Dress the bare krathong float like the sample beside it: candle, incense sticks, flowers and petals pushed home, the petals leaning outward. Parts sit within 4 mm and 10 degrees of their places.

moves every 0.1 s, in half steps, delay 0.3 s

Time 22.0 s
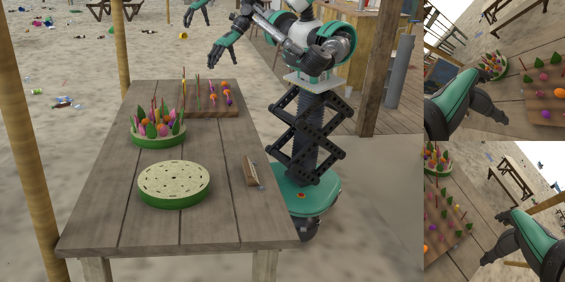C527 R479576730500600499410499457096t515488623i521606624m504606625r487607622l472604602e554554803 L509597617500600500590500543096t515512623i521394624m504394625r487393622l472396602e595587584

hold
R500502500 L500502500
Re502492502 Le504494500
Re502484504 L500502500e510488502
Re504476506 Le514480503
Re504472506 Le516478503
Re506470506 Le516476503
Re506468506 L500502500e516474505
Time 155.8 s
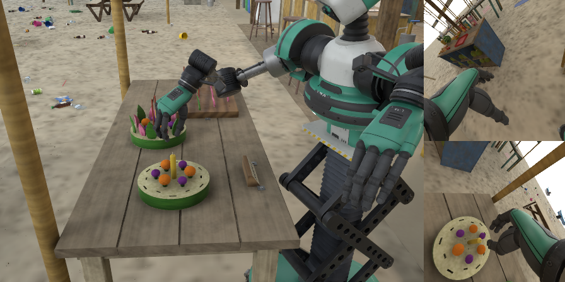C527 R468612480491599509425499434024t514527624i524567626m506566625r490541565l479540559e510602566 L562583373500600500573500568096t515512623i521394624m504394625r487393622l472396602e663557389

R500500502
hold
hold
hold
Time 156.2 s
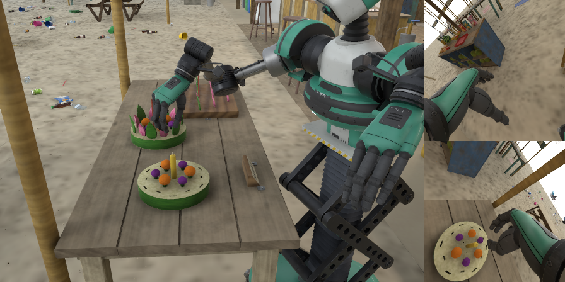C527 R468606478493600507428499431024t514527624i524567626m507566625r490540566l479539560e508600563 L562584373500600500573500568096t515512623i521394624m504394625r487393622l472396602e663557389

B500495495
B499487487
R498500504498500498500 B499477476
B498468466
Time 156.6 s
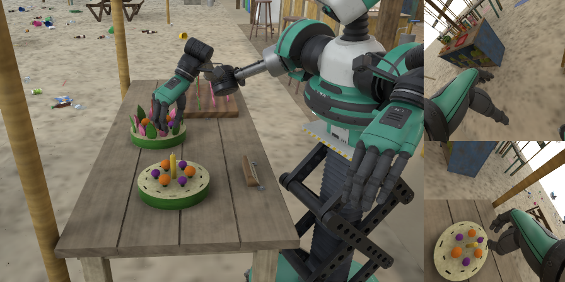C527 R468606478493600507428499431024t514527624i524567626m507566625r490540566l479539560e508600563 L562584373500600500573500568096t515512623i521394624m504394625r487393622l472396602e663557389

R496502510498500500500 B498459457
B497453450
B496447444
R502498502 B495443439
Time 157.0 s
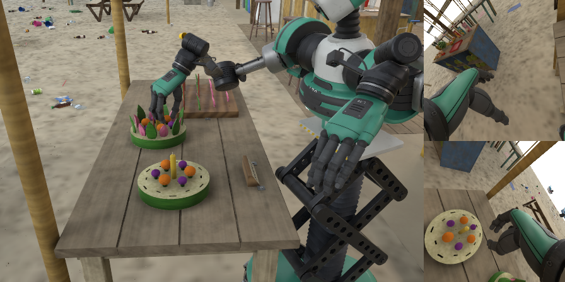C527 R463606499494600507422499437024t514528624i524567626m507566625r490540566l479539560e510600577 L549584387500600500578500562096t515512623i521394624m504394625r487393622l472396602e653557394

B495440436
B495439435
B495440436
B495443438
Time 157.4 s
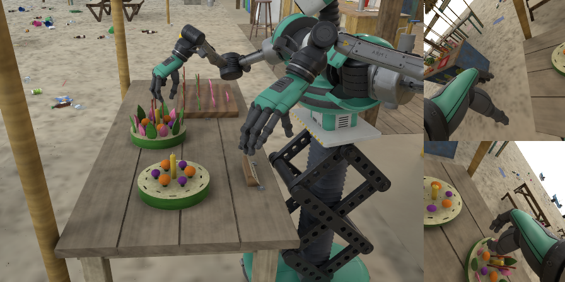C527 R458606545495600508413499451024t514528624i524567626m507566625r490540566l479539560e517600613 L523584420500600500588500548096t515512623i521394624m504394625r487393622l472396602e628557408

B495447443
B496452449
B497459456
B498467464
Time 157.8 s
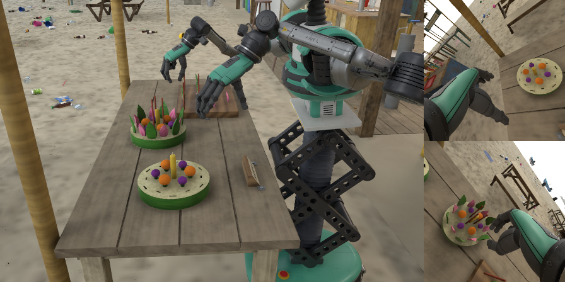C527 R462606596496600508405499468024t514528624i524567626m507566625r490540566l479539560e533600651 L503583462500600500595500531096t515512623i521394624m504394625r487393622l472396602e603557430

B499476474
B500485485
hold
hold
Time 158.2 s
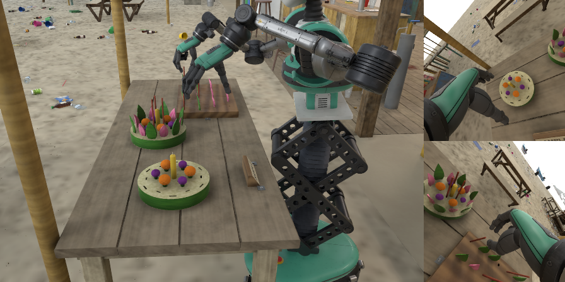C527 R470606629497600508402499480024t514528624i524567626m507566625r490540566l479539560e549600677 L494583490500600499598500519096t515512623i521394624m504394625r487393622l472396602e589557448

hold
hold
hold
R488492500496494500500
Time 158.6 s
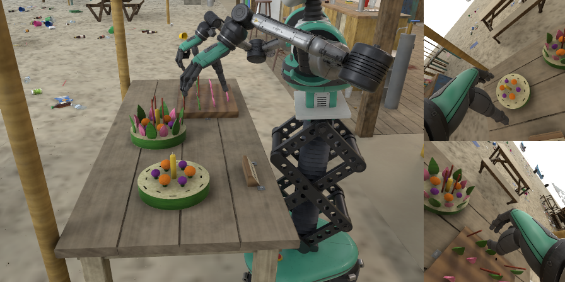C527 R472606632497600509402499482024t514528624i524567626m507566625r490540566l479539560e552600682 L493584493500600500599500517096t515512623i521394624m504394625r487393622l472396602e586557452

R476492493492488498500
R478522491490484496500
R488558494490484496500
R496564500492488498500
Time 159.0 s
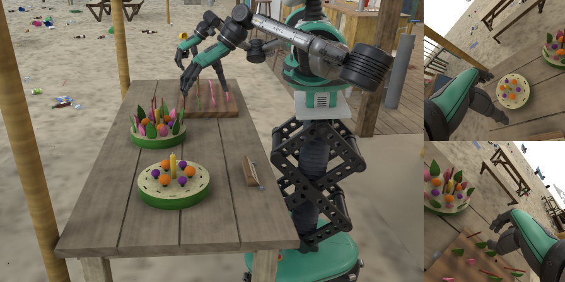C527 R470605632497600507402499479024t514528624i524567626m507566625r490540566l479539560e552600681 L493583494500600500599500517096t515512623i521394624m504394625r487393622l472396602e586557452

R500548502494494500500
R500526502
hold
hold
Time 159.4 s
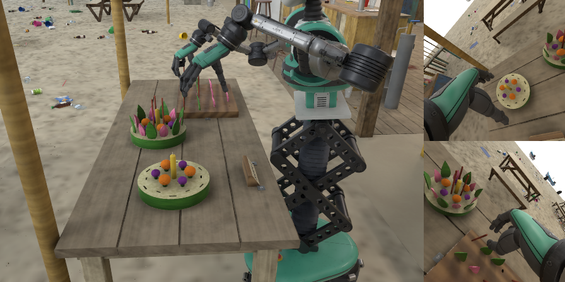C527 R468616631500600501405500469024t514528624i524567626m507566625r490540566l479539560e554603681 L493584493500600500599500517096t515512623i521394624m504394625r487393622l472396602e586557452

hold
hold
hold
hold
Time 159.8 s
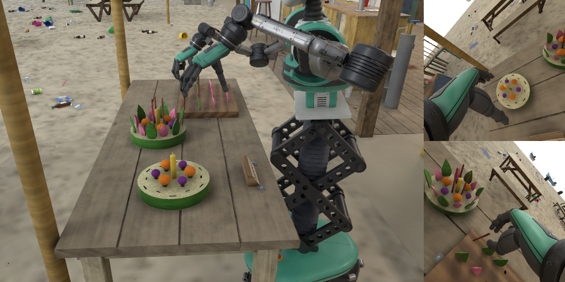C527 R468618631499600500405499469024t514528624i524567626m507566625r490540566l479539560e555604681 L493583493500600500599500517096t515512623i521394624m504394625r487393622l472396602e586557452

R500506496
R500516494500500498500
R500526496
R500530498
R502528500
R502522500
